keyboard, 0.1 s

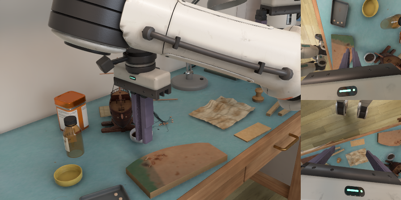R 328 258 767, 0 100 0, -96 0 -28, 128. L -27 384 615, 0 100 -1, -73 1 68, 10. Camera 470, -1 43 90, 100 3 0

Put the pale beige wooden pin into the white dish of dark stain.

-
